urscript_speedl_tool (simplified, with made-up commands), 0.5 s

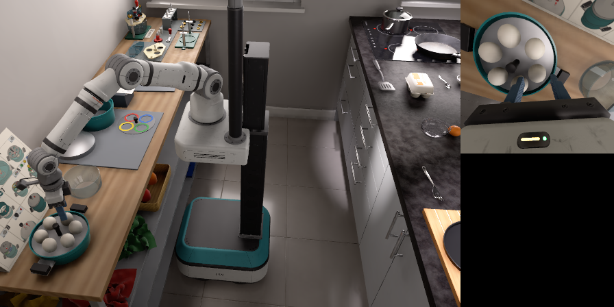R -577 994 852, -2 100 -1, -33 1 94, 52. Base. Camera 1106, -1 66 75, 100 1 0

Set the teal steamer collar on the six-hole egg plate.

speedl(in_tool([-0.015, 0.085, -0.032, 0.02, -0.01, 0.00]), a=5)
rq_move(203)
set_base([0.000, 0.000, 0.000])
